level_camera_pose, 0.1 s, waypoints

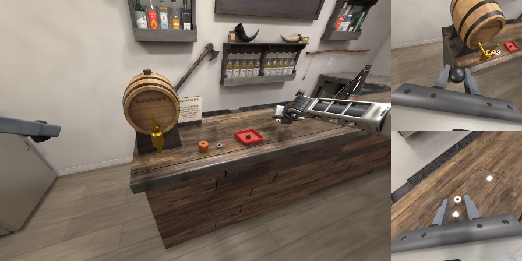R 434 307 595, 28 60 75, 94 0 -34, 36. L -274 123 195, 17 66 74, 97 1 -23, 32. Base. Head -17 33. Camera 350, 0 54 84, 100 0 0
R608577399528560575594500466036 L431531299517566574597501477032 B500500500 E500500

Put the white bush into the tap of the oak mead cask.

R610581403527560576594500466036 L432531299518565574597500477023 B501500500 E504498
